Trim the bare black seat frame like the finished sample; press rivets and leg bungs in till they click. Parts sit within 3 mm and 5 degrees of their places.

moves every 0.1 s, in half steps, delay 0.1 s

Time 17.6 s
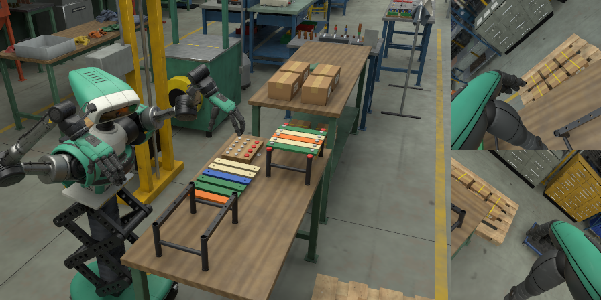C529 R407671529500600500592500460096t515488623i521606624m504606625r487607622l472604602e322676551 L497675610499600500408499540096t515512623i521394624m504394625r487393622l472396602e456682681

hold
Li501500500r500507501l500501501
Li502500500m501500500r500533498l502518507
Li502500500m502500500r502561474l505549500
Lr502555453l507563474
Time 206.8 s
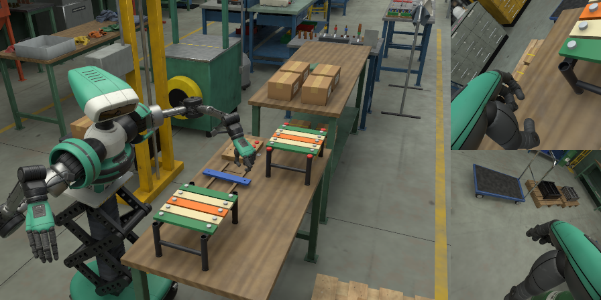C529 R365717506500600500535500406096t515488623i521606624m504606625r487607622l472604602e305731556 L517743659500600499442501582020t517478606i517429608m506456574r490460566l479461560e457709749

L522498609e464500554
L520500610
L518500611
L516502611501502502500
L514498609
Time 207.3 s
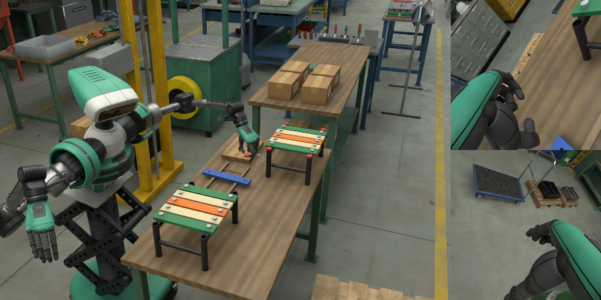C529 R365717506500600500535500406096t515488623i521606624m504606625r487607622l472604602e305730556 L523743690500600499443501582020t517478606i517429608m506456574r490460566l479461560e447710763

L514500609
L514500612
L511500611
L508502611
L504512609
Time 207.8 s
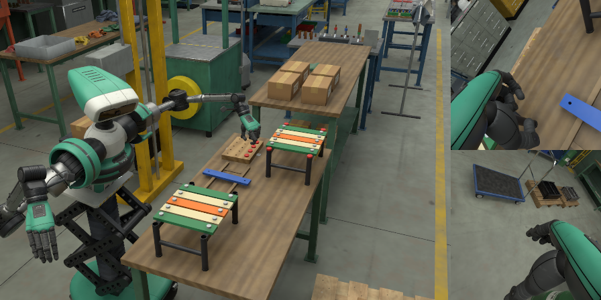C529 R365717506500600500535500406096t515488623i521606624m504606625r487607622l472604602e305730556 L526744720500600499443501582020t517478606i517429608m506456574r490460566l479461560e438710771

L502526605503502501500
L501548597
L500568588
L500580578
L499586569
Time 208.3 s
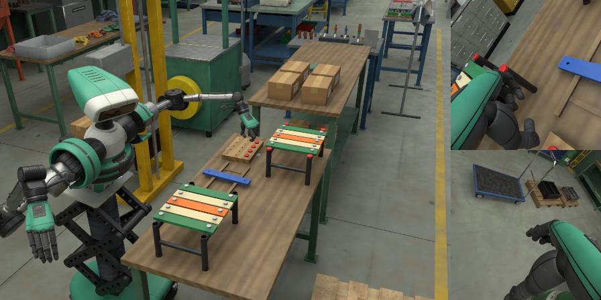C529 R365717506500600500535500406096t515488623i521606624m504606625r487607622l472604602e305730556 L526758745500600500444500583020t517478606i517429608m506456574r490460566l479461560e433711774

L497590563
L496588558
L498572543
L498554526
L500530510
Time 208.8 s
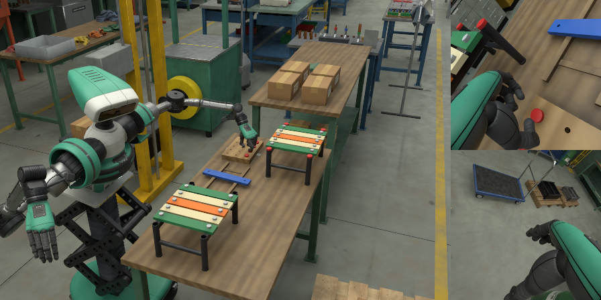C529 R365717506500600500535500406096t515488623i521606624m504606625r487607622l472604602e305730556 L525779759500600500444500583020t517478606i517429608m506456574r490460566l479461560e434714773

hold
hold
hold
L502516499500502500500
L504532499
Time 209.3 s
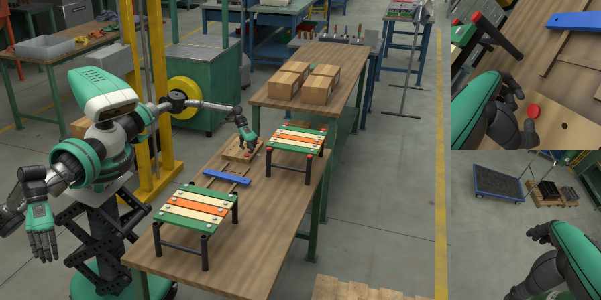C529 R364717506500600500535500406096t515488623i521606624m504606625r487607622l472604602e305730556 L526781759500600500444500583020t517478606i517429608m506456574r490460566l479461560e435714773

L503534498500500500500
L502526499t500497500i500503500
L500516500t500495500i500505500
Li500505500
L500502500i501505500
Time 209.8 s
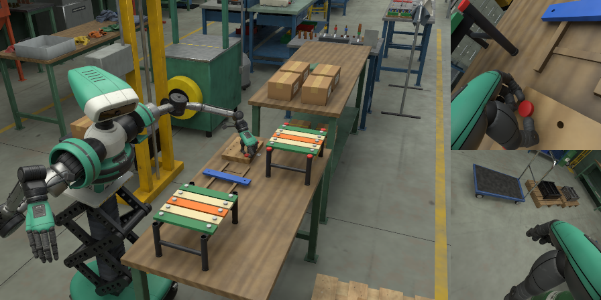C529 R364717506500600500535500406096t515488623i521606624m504606625r487607622l472604602e305730556 L526787758500600500444500583015t517474606i517433608m506456574r490460566l479461560e436716772

Lt501498500i501505500
Li501505500
Lt500502500i499500500
Lt500499499i500502499m500500499r500500499l500500499
Lt500496498i501503498m501500497r500500497l501500497
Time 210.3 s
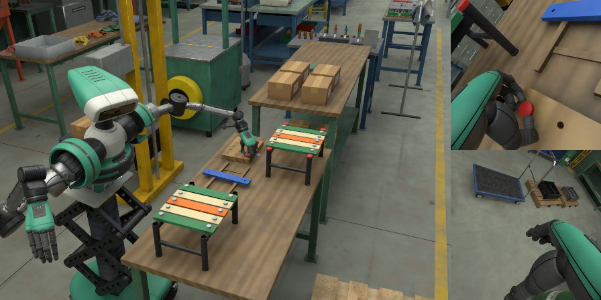C529 R364717506500600500535500406096t515488623i521606624m504606625r487607622l472604602e305730556 L526787758500600500444500583013t517474606i518436607m506456574r490460566l479461560e436716772

Lt500495498i501505498
Lm500500497r500500497l501499497
Lt500495499i501507498m500500497r500500497l501499497
L500494500m500500497
L500486500m500500497r500500497l500500498
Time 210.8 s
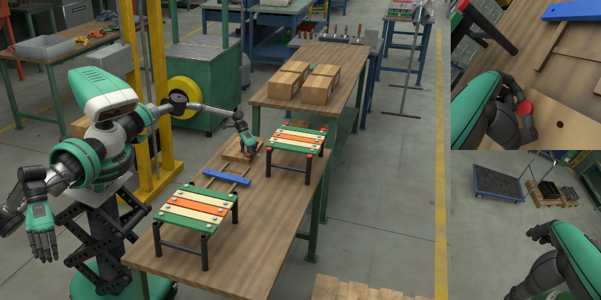C529 R364717506500600500535500406096t515488623i521606624m504606625r487607622l472604602e305730556 L526787759500600500444500583011t517472607i518436608m506456569r490460561l480460555e436716772

L500478500m500500497r500500497l500500498
L500470500
L500458500m500500497r500499497l500499498
L501442497
L504420488500496500500m500500497r499499498
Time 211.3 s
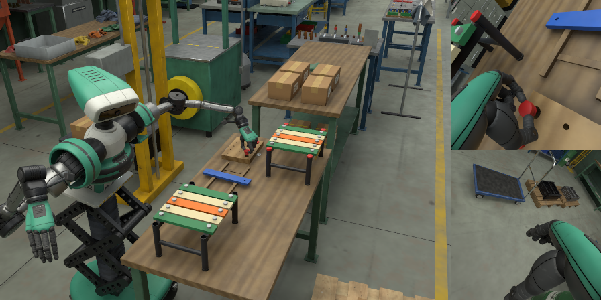C529 R365717506500600500535500406096t515488623i521606624m504606625r487607622l472604602e305730556 L526777758500600500444500583011t517472607i518436608m506456565r491459557l479460552e434714773

L506406477500490500500
L508400465500488500500m500499498r499499499l500499499
L509402457500486500500
L514414442500486500500
L512430426500486500500
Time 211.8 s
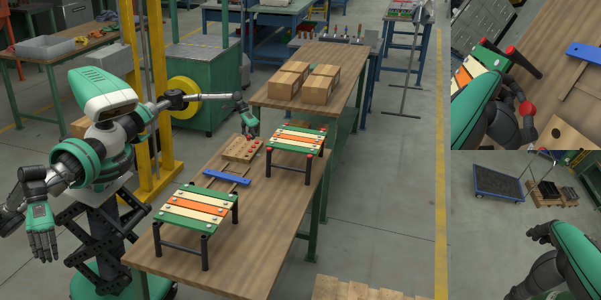C529 R364717506500600500535500406096t515488623i521606624m504606625r487607622l472604602e305730556 L529752748500600500435500576011t517472607i518436608m506455562r490458556l478458551e433710774

L511454410500484500500
L511474400500484500500
L508488395498486501500
L502496394498488501500
L495500394500486500500e523498484
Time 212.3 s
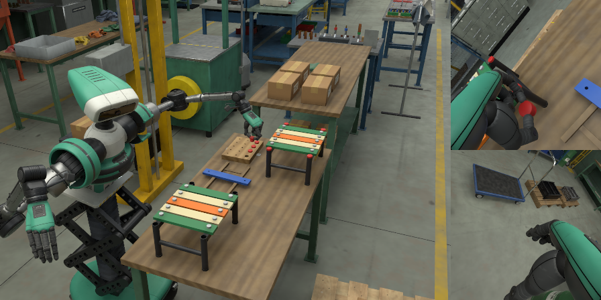C529 R365717506500600500535500406096t515488623i521606624m504606625r487607622l472604602e305730556 L531745721499600500425500567011t517472607i518436608m506455562r490458556l478458551e439711770

L488500394499486498500
L479498395499486498500
L472500396500486500500
L464500398498486501500
L456500404498486501500
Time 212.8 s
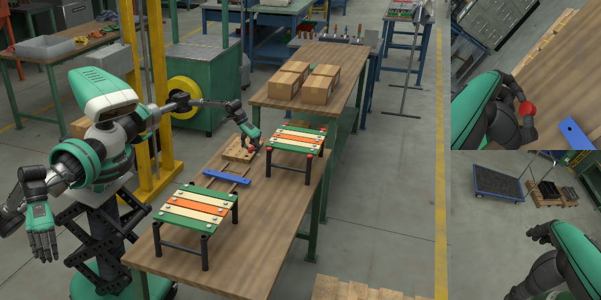C529 R365717506500600500535500406096t515488623i521606624m504606625r487607622l472604602e306731556 L525745693500600500417500556011t517472607i518436608m506455562r490458556l478458551e445711765

L448500410500486500500
L438500414500486500500
L430500419498486501500
L425500426498486501500
L421498431500486500500
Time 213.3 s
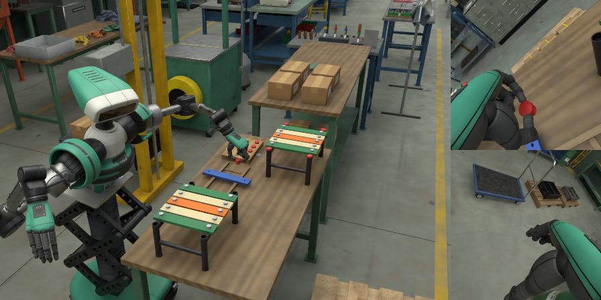C529 R365717506500600500535500406096t515488623i521606624m504606625r487607622l472604602e306731556 L508745670500600500411500545011t517472607i518436608m506455562r490458556l478458551e451712758

L416498434500486500500e525494466
L410500440501488502500
L408500447499488503500
L403502455499486503500
L402500460500486500500
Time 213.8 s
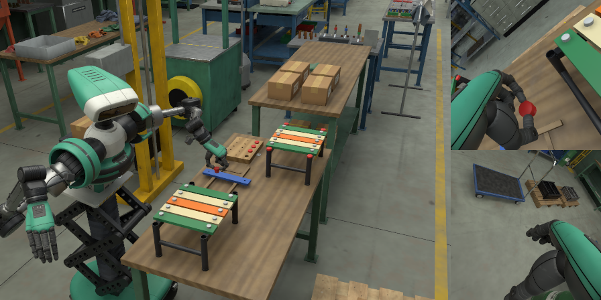C529 R364717506500600500535500406096t515488623i521606624m504606625r487607622l472604602e305730556 L483745654500600500406500533011t517472607i518436608m506455562r490458556l478458551e458712747

L401500466500486500500
L406502470501488502500e527492437
L426512478501490502500
L452518487
L477514494
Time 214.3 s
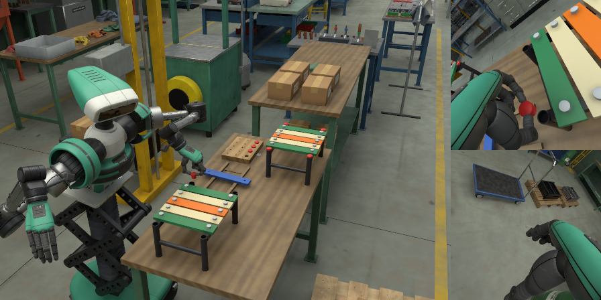C529 R364717506500600500535500406096t515488623i521606624m504606625r487607622l472604602e305730556 L462747647501600500403501523011t517472607i518436608m506455562r490458556l478458551e464712733

hold
hold
hold
L502510499503498491500
L501522497506498481500
L499522498504500485500
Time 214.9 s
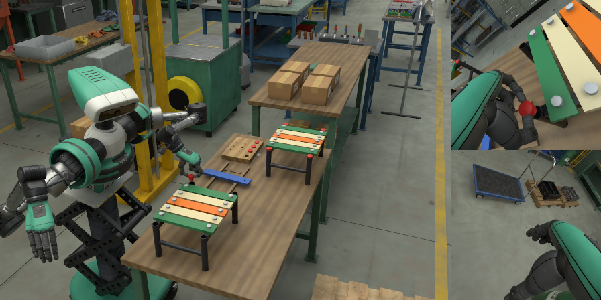C529 R365717506500600500535500406096t515488623i521606624m504606625r487607622l472604602e305730556 L461750647505600502403505523011t517472607i518436608m506455562r490458556l478458551e465713730

L500518500
L500516500
L500514500
L500512500
hold
